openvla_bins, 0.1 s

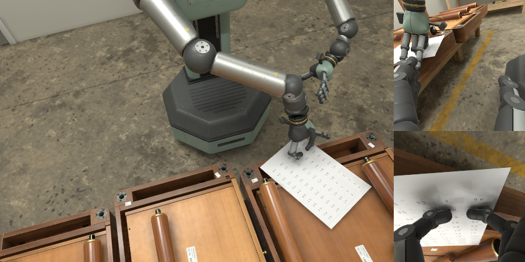R 385 79 1137, 32 77 56, 76 -56 33, 21, tips 0 -20 128, 23 103 129, 0 18 130, -23 103 129. L 430 -159 1258, -65 75 -13, -59 -38 72, 126, tips 0 76 145, 23 -74 147, 0 -74 147, -23 -74 147. Camera 1103, -10 -58 -81

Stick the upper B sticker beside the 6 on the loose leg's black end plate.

128 128 128 128 128 128 26 128 128 128 128 128 128 128 128 128 128 128 128 128 128 128 128 128 128 255 128 128 128 128 128 128 128 128 128 128 128 128
